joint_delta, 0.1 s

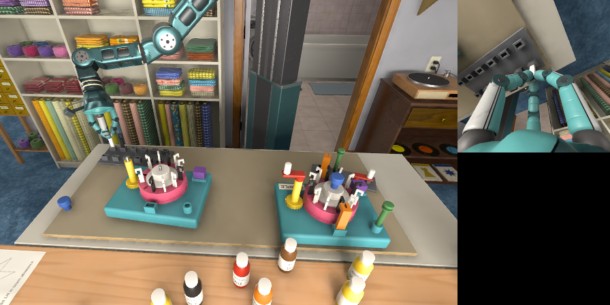R joints 11 40 47 40 -91 84, 581 -27 91, 0 0 -100, -11 -99 0, 3, tips 0 -10 152, 9 5 152, -8 5 153. Torso joints 839. Base. Camera 570 830 559, -39 -70 -59, -87 49 0

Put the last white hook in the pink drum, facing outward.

R500496526500484514497t500504498i494497497m507496496 B500500500
